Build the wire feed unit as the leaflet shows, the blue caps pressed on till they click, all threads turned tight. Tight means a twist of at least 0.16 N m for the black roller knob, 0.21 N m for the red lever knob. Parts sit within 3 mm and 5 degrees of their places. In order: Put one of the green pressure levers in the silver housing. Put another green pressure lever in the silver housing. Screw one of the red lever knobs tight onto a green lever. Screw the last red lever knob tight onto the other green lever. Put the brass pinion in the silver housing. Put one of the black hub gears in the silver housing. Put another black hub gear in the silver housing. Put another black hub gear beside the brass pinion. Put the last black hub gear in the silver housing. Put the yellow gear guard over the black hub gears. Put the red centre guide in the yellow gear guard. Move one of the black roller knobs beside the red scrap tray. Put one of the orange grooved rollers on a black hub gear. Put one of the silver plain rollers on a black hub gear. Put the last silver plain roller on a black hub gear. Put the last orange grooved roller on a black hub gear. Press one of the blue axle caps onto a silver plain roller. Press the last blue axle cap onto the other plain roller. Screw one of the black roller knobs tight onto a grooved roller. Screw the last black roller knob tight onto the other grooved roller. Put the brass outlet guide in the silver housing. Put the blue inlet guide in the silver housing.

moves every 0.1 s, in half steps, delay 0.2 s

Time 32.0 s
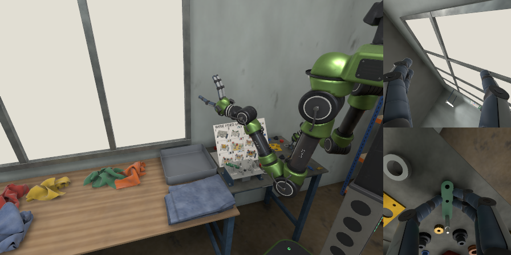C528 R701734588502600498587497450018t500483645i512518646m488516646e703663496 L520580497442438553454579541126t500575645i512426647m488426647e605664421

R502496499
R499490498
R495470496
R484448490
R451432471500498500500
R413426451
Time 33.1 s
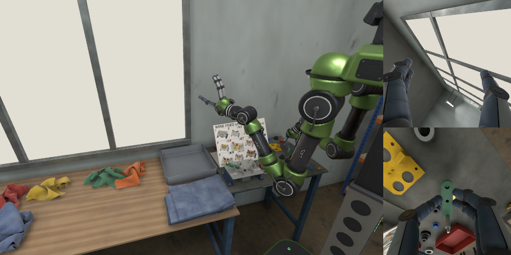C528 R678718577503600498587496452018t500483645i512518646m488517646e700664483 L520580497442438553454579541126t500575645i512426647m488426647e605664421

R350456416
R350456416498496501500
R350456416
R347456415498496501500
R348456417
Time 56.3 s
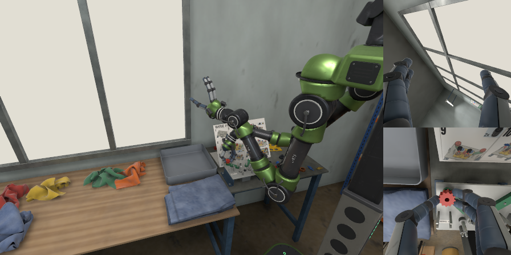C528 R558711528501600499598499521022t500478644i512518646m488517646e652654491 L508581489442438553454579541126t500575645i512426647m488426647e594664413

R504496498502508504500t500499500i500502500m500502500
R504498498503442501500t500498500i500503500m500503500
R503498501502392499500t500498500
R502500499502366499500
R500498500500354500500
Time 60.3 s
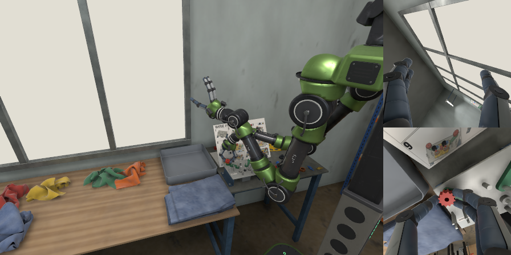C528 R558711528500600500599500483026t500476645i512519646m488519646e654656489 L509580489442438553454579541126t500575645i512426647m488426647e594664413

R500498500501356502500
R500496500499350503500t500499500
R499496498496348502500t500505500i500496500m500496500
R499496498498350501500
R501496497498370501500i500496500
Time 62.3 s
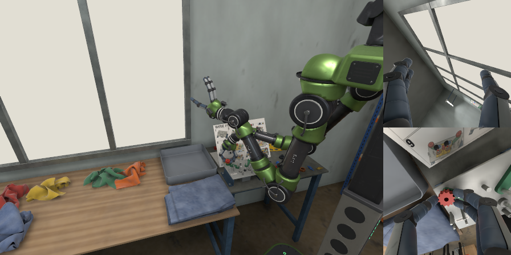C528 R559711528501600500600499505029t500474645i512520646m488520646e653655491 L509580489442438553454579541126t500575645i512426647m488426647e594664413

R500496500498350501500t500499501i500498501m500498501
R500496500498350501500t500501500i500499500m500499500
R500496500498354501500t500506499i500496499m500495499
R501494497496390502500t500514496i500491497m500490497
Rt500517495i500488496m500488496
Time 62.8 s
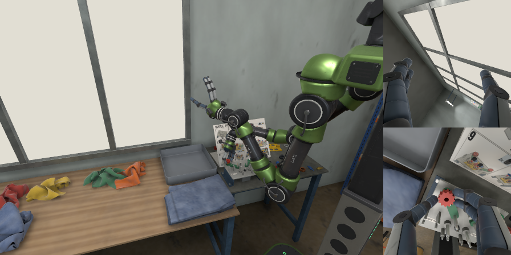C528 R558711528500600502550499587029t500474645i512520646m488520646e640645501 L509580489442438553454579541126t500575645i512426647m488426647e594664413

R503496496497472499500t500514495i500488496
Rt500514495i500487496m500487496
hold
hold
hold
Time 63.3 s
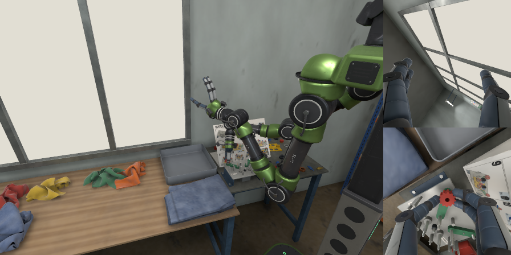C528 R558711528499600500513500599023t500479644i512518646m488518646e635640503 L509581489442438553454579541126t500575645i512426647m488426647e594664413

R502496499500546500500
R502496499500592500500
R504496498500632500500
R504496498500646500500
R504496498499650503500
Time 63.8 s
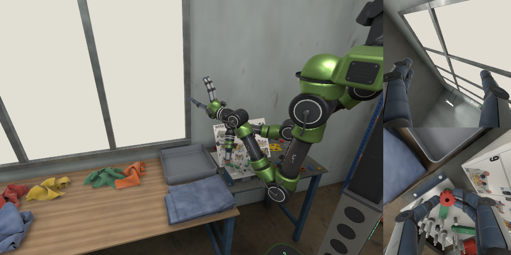C528 R558711528500600500539499592023t500478644i512518646m488518646e641646500 L509581489442438553454579541126t500575645i512426647m488426647e594664413

R504496498499650503500
R504496498500648504500
R504496498500642504500t500512497i500491497m500490497
R501496497502606504500t500505499i500497499m500496499
R501496497502558504500t500500499i500501500m500501500
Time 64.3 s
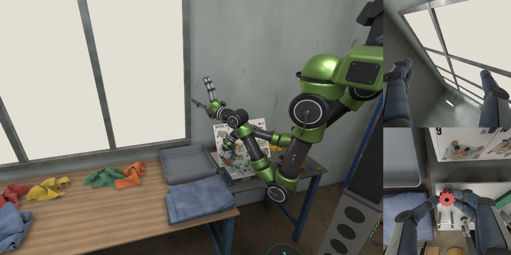C528 R558711528501600500599499515023t500478644i512517646m488517646e653655491 L509581489442438553454579541126t500575645i512426647m488426647e594664413

R502496499501488502500t500499499i500503500m500503500
R502498499502426499500t500498500i500503500m500503500
R503498501502382499500
R502498499501360502500t500499500
R501498502499352503500
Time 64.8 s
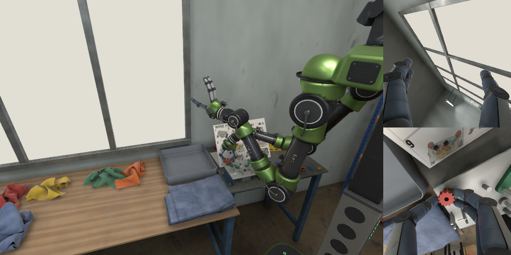C528 R558711528501600500600499503029t500475644i512520646m488520646e653655491 L509580489442438553454579541126t500575645i512426647m488426647e594664413

R500496500499350503500t500498501i500499501m500498500
R500496500498348501500t500500501i500499500
R501496497498354501500t500506499i500496499m500495499
R501496497497422499500t500505500i500497500m500498500
R502496499497512499500t500504500m500501500
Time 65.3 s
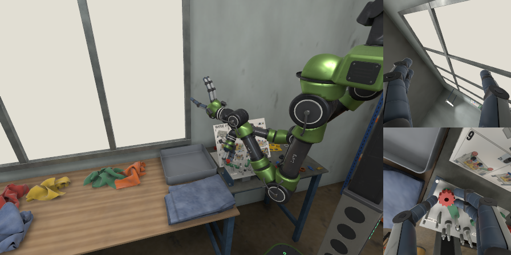C528 R558711528500600502551499586030t500473645i512520647m488519647e641645501 L509580489442438553454579541126t500575645i512426647m488426647e594664413

R502498499497590499500t500503499i500496499m500496499
R504498500500632500500t500509497i500491497m500490497
R505498497498646501500t500513495i500489496m500486495
R505496497499650503500t500515495i500489496m500486495
R503496496499650503500
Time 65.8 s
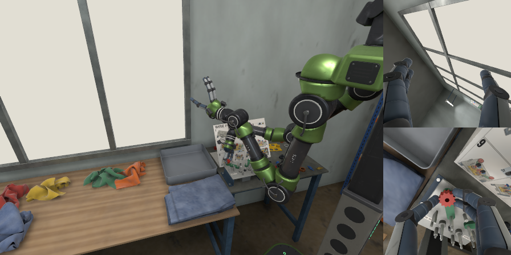C528 R558711529501600501569499573024t500477645i512518646m488518646e646650497 L509580489442438553454579541126t500575645i512426647m488426647e594664413

R503496496501646502500t500513495i500491497m500489496
R501496497502616504500t500506498i500496498m500495498
R501496497502572504500t500499500i500501500m500501500
R501496497502502504500t500498500i500502500m500502500
R504498498501438502500t500497500i500503500m500503500
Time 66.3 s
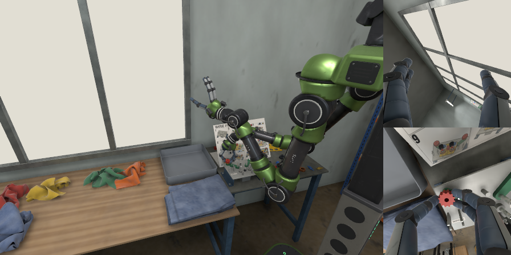C528 R558711528501600499599499487024t500477645i512517646m488518646e654656489 L509581489442438553454579541126t500575645i512426647m488426647e594664413

R502498499500388500500i500503500m500503500
R500498500501364502500
R500498500501354502500
R500496500499350503500t500499501i500500501m500500501
R500496500498348501500t500503500i500496500m500496500
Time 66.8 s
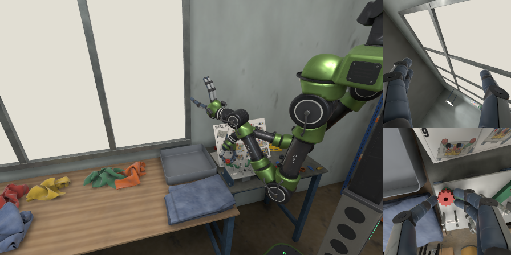C528 R559711528501600501593499537031t500474645i512521646m488521646e650652494 L509580489442438553454579541126t500575645i512426647m488426647e594664413

R500496500498350501500t500504500i500496500
R502496499497406499500t500504500i500497500
R502496499497496499500t500499500i500499500m500499500
R504498498497578499500t500506498i500495498m500494498
R504498498498626501500t500512496i500490496m500489496
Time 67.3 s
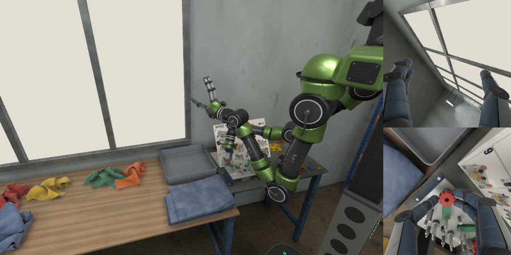C528 R558711528499600501529499596026t500476645i512519647m488519647e638643502 L509581489441438553454579541126t500575645i512426647m488426647e594664413

R505498497498642501500t500517494i500488496m500485495
R504496495499648503500m500486495
R503496496499650503500
R503496496501648502500
R503496496500624504500t500508498i500495498m500493498
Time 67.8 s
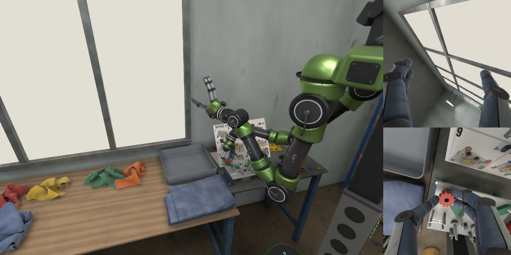C528 R558711529501600500590499543023t500477645i512517646m488518646e651653493 L509580489442438553454579541126t500575645i512426647m488426647e594664413

R501496497502582504500t500501500i500501500m500500501
R501496497502518504500t500499500i500502500m500502500
R501496497503450501500t500497500i500503500m500503500
R502498499502396499500m500502499
R502498499500366500500
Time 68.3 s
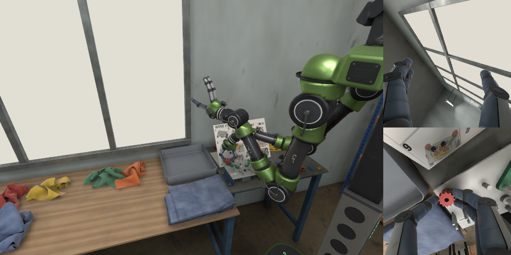C528 R558711528500600500599500484027t500475645i512519646m488519647e654656489 L509580489442438553454579541126t500575645i512426647m488426647e594664413

R500498500498354501500i500504500m500504500
R500496500499350503500t500501500
R500496500499350503500t500504500i500497500m500496500
R500496500498348501500i500496500m500495500
R501496497496390500500t500504500
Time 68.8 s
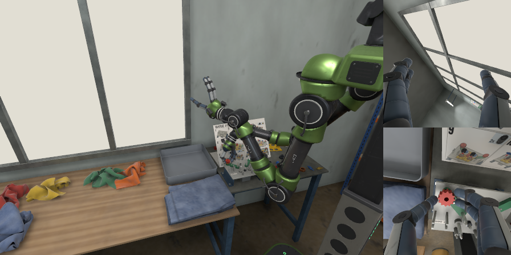C528 R558711528500600501574499568033t500474645i512523646m488523647e645649498 L509581489442438553454579541126t500575645i512426647m488426647e594664413

R502496499497476499500t500501500i500500501m500499500
R504498498497562499500t500507498i500495499m500495498
R504498498500618500500t500513495i500490496m500489496
R505496497498642501500t500516494i500489495m500487495
R504496498499650503500
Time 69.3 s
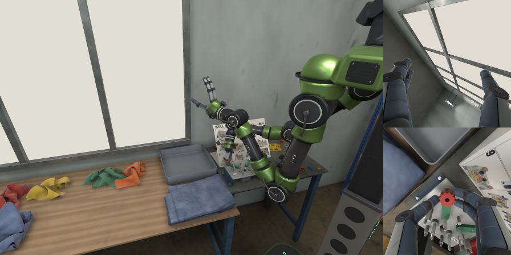C528 R558711528500600501547499588025t500477645i512519646m488519646e642647500 L508581489441438553454579541126t500575645i512426647m488426647e594664413

R504496498499650503500t500515495i500489497m500487496
R504496498499648503500i500490497m500488496
R503494496500630504500t500510497i500494498m500493498
R503496496502590504500t500502499i500499499m500499499
R501496497502532504500t500499500i500502500m500502500
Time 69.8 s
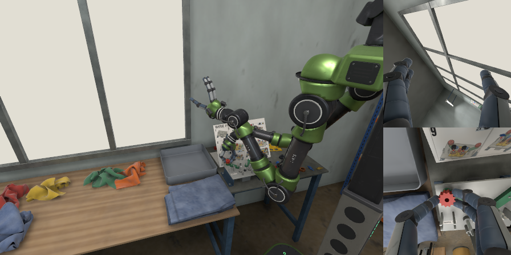C528 R558711528501600499600499508023t500478645i512517646m488517646e653655490 L508581489442438553454579541126t500575645i512426647m488426647e594664413

R504496498501462502500t500498500i500503500m500503500
R502496499503406501500
R502498499500372500500
R500498500501356502500
R500498500499352503500
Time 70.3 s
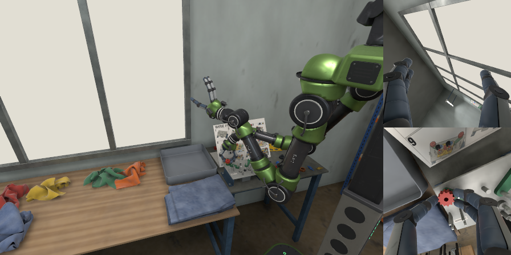C528 R559711528501600500599499510029t500474645i512520646m488520646e652654492 L509580489442438553454579541126t500575645i512426647m488426647e594664413

R500496500499350503500t500499501i500497501m500497501
R500496500498348501500t500502500i500499500m500498500
R499494498498362501500t500509498i500494499m500493498
R501494497497404499500t500516495i500489496m500489496
R501496497497448499500t500516495i500488496m500488496
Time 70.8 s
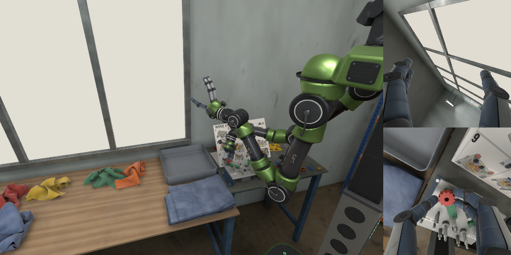C528 R558711528500600501544499590028t500475645i512520646m488519647e639644501 L509580489442438553454579541126t500575645i512426647m488426647e594664413

Rt500515495i500487496m500486496
hold
Ri500487496m500486495
hold
R502496499500532500500
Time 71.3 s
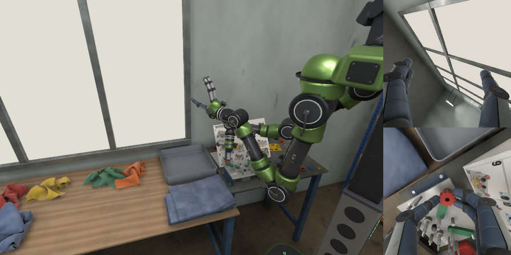C528 R558711528500600500513500599023t500479644i512518646m488518646e635640503 L509580489442438553454579541126t500575645i512426647m488426647e594664413

R502496499500578500500
R504496498500618500500
R504496498501640502500
R504496498499648503500
R504496498499650503500
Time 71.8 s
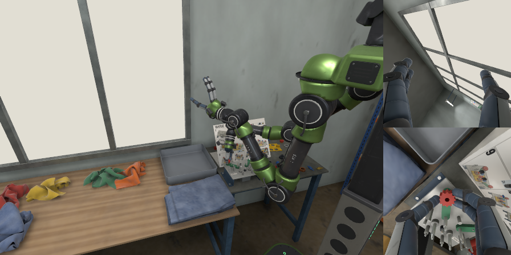C528 R558711528501600501551499586023t500478645i512518646m488518646e643647499 L509580489442438553454579541126t500575645i512426647m488426647e594664413

R504496498499650503500
R504496498499646503500i500488496m500488496
R502496499500618504500t500507498i500494498m500494498
R502496499502576504500t500501500i500501500m500501500
R502496499502510504500t500499500i500502500m500502500
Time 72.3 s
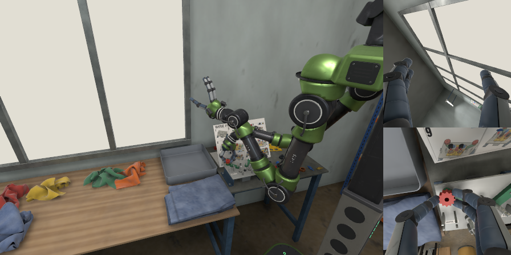C528 R558711528501600499600499502023t500478645i512518646m488517646e654655490 L508581489442438553454579541126t500575645i512426647m488426647e594664413

R502496499503442501500t500498500i500503500m500503500
R503498501502392499500t500498500i500503500m500503500
R502498499500364500500
R502500499498354501500t500499500
R500498500499350503500t500499499
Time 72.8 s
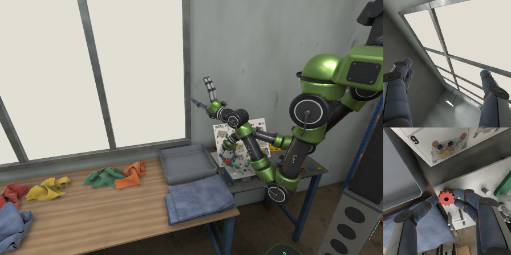C528 R559711528501600501599499516030t500474645i512521646m488521647e652654492 L509580489442438553454579541126t500575645i512426647m488426647e594664413

R500496500499348503500t500501500i500499500m500499500
R499496498498348501500t500505499i500496499m500496499
R501496497497398499500t500502501i500497500m500497500
R502496499497486499500t500504500i500496500m500497500
R504496498497570499500t500503499i500498499m500497499
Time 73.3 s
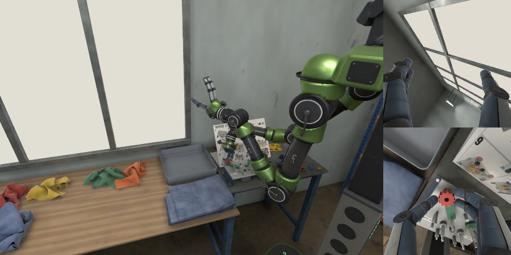C528 R558711528500600502539499592027t500476645i512520646m488520646e638643502 L509580489442438553454579541126t500575645i512426647m488426647e594664413

R504498500498622501500t500510496i500493497m500492497
R505498497498644501500t500515494i500489496m500487495
R505496497499650503500
R504496498499650503500t500515495i500489497m500488496
R503496496499648503500i500490497
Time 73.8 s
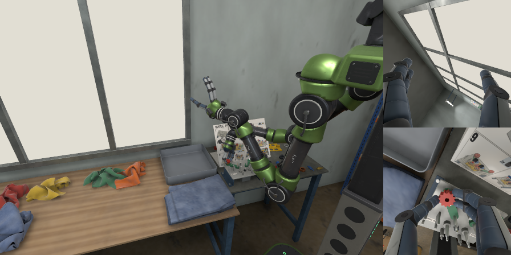C528 R558711528501600500579499562023t500478644i512518645m488518646e648651495 L509580489442438553454579541126t500575645i512426647m488426647e594664413

R503496496500626504500t500509497i500495498m500494498
R501496497502584504500t500501500i500500499m500499500
R501496497502524504500t500499500i500502500m500502500
R504496498503456501500t500498500i500503500m500503500
R502498499503402501500
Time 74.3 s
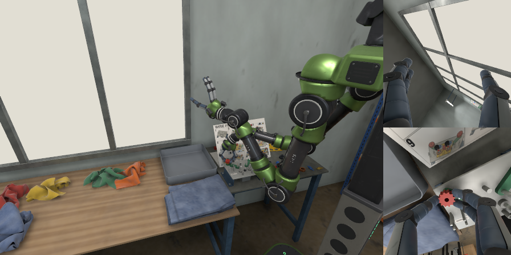C528 R558711528500600499599500483025t500477645i512518645m488518646e654656489 L509580489442438553454579541126t500575645i512426647m488426647e594664413

R502498499502370499500
R500498500500356500500
R500496500498350501500
R500496500496348502500t500498501i500498501m500497501
R500496500496348502500
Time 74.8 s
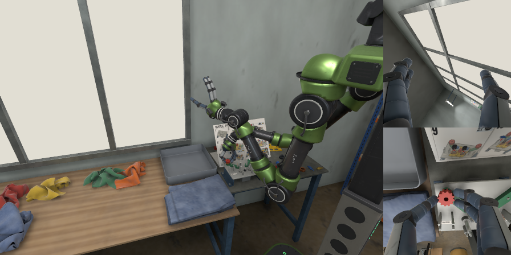C528 R559711528501600501587498549029t500474645i512520645m488521646e648651496 L509581489442438553454579541126t500575645i512426647m488426647e594664413

R501496497496384502500i500497501
R502496499498468501500t500505499i500499499m500498499
R502496499498554501500t500511497i500494498m500494497
R504498498500614500500t500516495i500490496m500489496
R504496498500640500500t500515494i500489496m500488495
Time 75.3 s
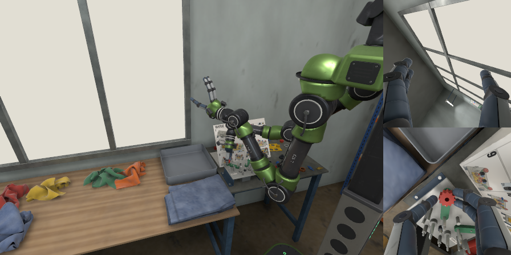C528 R558711528500600500533500594027t500475645i512519646m488519647e640644501 L509581489441438553454579541126t500575645i512426647m488426647e594664413

R504496498498648501500t500515494i500488496m500487495
R504496498499650503500t500515495
R504496498499648503500m500488496
R503494496502634504500t500510497i500493498m500492498
R501494497502594504500t500503499i500499499m500498499
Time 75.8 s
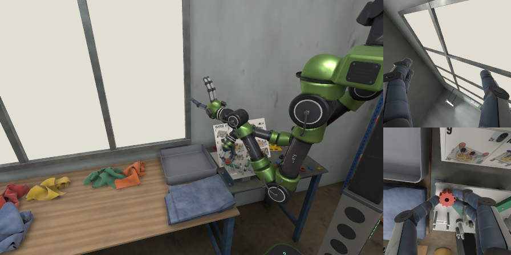C528 R558712528501600500596499529023t500478644i512517646m488517646e652654492 L509581489441438553454579541126t500575645i512426647m488426647e594664413

R501494497502540504500t500499500i500501500m500501500
R502496499501468502500t500498500i500503500m500503500
R502496499501412502500
R503498501502374499500
R500500500501356502500
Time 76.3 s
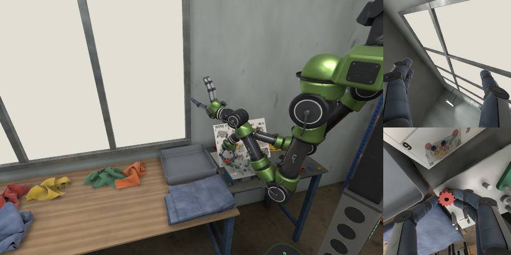C528 R558711528500600500600500492028t500475645i512520646m488519646e654655490 L509580489442438553454579541126t500575645i512426647m488426647e594664413

R500498500499350503500
R500496500499348503500t500498501i500497501m500497500
R500496500498350501500t500501500i500499500m500498500
R502496499498370501500t500507498i500495498m500494498
R502496499497450499500t500514496i500490497m500490497
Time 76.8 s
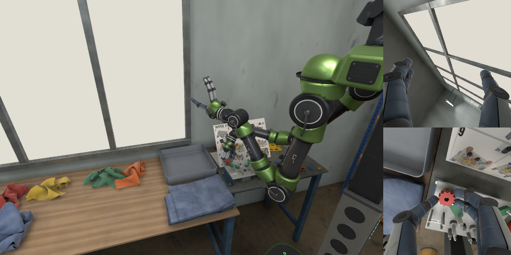C528 R558712528500600501563499578029t500474645i512520647m488519646e643647499 L509581489442438553454579541126t500575645i512426647m488426647e594664413

R502496499497538499500t500515495i500489496m500489496
R502496499499606498500t500514496i500488496m500488496
R504496498500636500500i500488496m500487496
R504496498499646503500
R504496498499650503500t500512496i500490497m500489496
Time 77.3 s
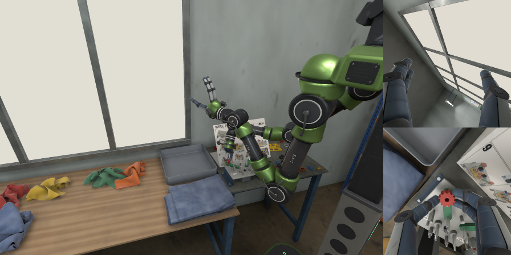C528 R558712528501600501559499581023t500478644i512518646m488517646e644648498 L509581489442438553454579541126t500575645i512426647m488426647e594664413

R504496498499648503500t500515495i500489496m500489496
R501496497500640504500t500511496i500492497m500492497
R501496497502602504500t500504499i500497499m500497499
R501496497502552504500t500499500i500501500m500501500
R502496499503480501500t500498500i500502500m500502500
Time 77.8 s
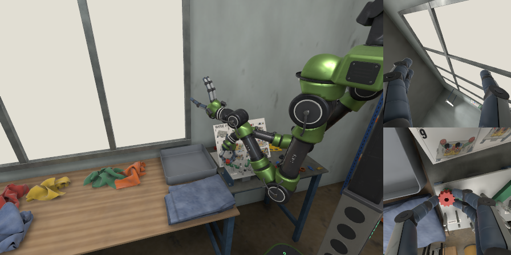C528 R558712528501600499600499496023t500477644i512517646m488517646e654656489 L508581489442438553454579541126t500575645i512426647m488426647e594664413

R502498499502420499500t500497500i500503500m500502500
R503498501502378499500m500502500
R502498499501360502500i500501500
R500498500499352503500t500501500i500503500m500505500
R500496500498350501500t500501501i500498501m500498501
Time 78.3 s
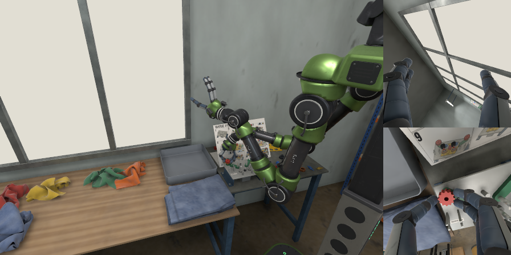C528 R559712528501600501597499523030t500474645i512521646m488520646e651653493 L509580489442438553454579541126t500575645i512426647m488426647e594664413

R500496500498348501500t500503501i500496501
R502496499497354499500t500503501m500496500
R501496497496390500500t500504500
R503496496t500503499i500497499m500496499
R503496496497472499500t500509497i500492497m500492497
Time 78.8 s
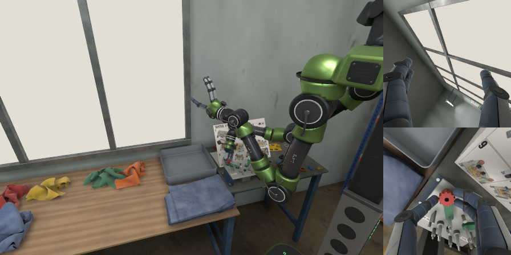C528 R558712529500600501532499595027t500476646i512519647m488519647e637642502 L509581489441438553454579541126t500575645i512426647m488426647e594664413

R504496498t500514494i500487495m500487495
Rt500515495i500487495m500486495
Rt500515495i500486495m500485495
hold
R504496498500522500500i500485495
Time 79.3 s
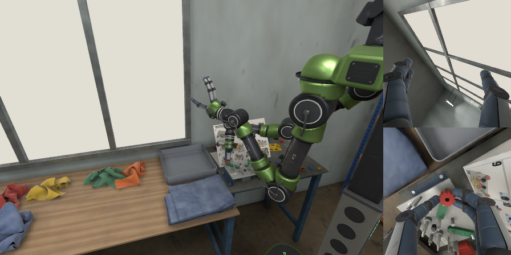C528 R558712528500600500513500599023t500479645i512518647m488518646e635640503 L509581489442438553454579541126t500575645i512426647m488426647e594664413

R504496498500564500500
R504496498500606500500
R504496498501634502500
R504496498499646503500t500514495i500487495m500486495
R504496498499650503500
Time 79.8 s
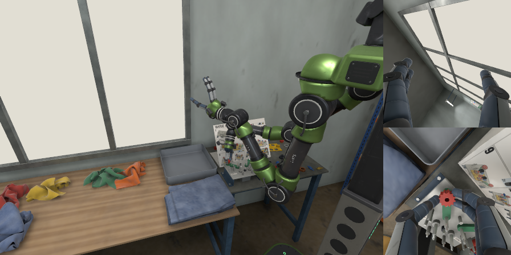C528 R558712528501600501554499584022t500478645i512517647m488517647e642647500 L509580489442438553454579541126t500575645i512426647m488426647e594664413

R504496498499650503500
R503496496499648503500i500488496m500488496
R501496497500630504500t500509498i500493498m500493498
R501496497502590504500t500502500i500499500m500499500
R501496497502532504500t500499500i500501500m500501500
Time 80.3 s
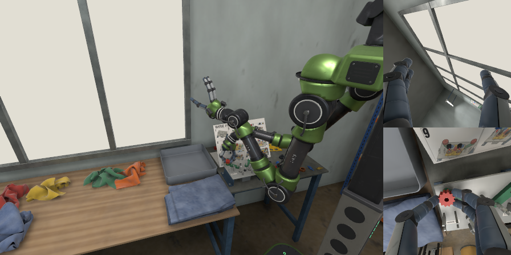C528 R558712528501600499600499500023t500477645i512517647m488517647e653655490 L509581489442438553454579541126t500575645i512426647m488426647e594664413

R502496499503462501500t500498500i500503500m500502500
R502498499502408499500t500497499i500504499m500503499
R503498501500372500500m500504500
R502500499498356501500t500498500i500502500m500503500
R500496500499350503500t500499500
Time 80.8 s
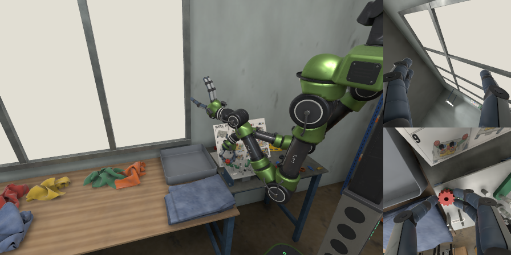C528 R559712528501600500598499519030t500474645i512521646m488520647e652654492 L509580489442438553454579541126t500575645i512426647m488426647e594664413

R500496500499348503500t500503501i500496501m500496500
R500496500498348501500i500496500
R501496497496376502500t500504501
R501496497496460500500t500505500
R502496499497546499500t500505498i500495498m500496498
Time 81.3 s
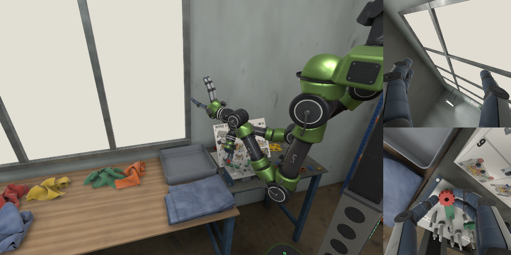C528 R558712528500600501536499593027t500475646i512520647m488519647e639644501 L509580489442438553454579541126t500575645i512426647m488426647e594664413

R504498498499610498500t500510496i500489496m500490496
R504496498500638500500t500512495i500488496m500488496
R504496498499648503500t500511496i500491497m500490497
R504496498499650503500t500513495i500489496m500488496
R504496498499650503500t500515495i500488496m500488496
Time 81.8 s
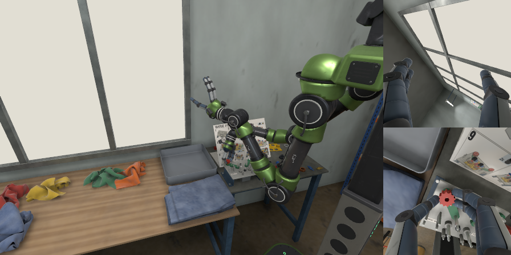C528 R558712528501600500581499559024t500477645i512518646m488518646e647651496 L509580489442438553454579541126t500575645i512426647m488426647e594664413

R501496497502638504500t500511496i500492497m500492497
R501496497502600504500t500503499i500498499m500498499
R501496497502554504500t500499500i500502500m500501500
R504498498500486500500t500498500i500504500m500502500
Rt500497500i500505500m500502500
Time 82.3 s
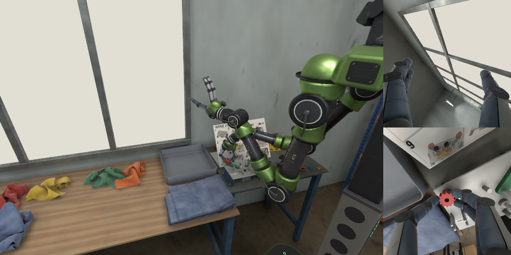C528 R558711529500600500598500482025t500476645i512517646m488519647e654656489 L509580489442438553454579541126t500575645i512426647m488426647e594664413

hold
hold
Ri500504500m500504500
Rt500501501i500503501
R502498499500502500500
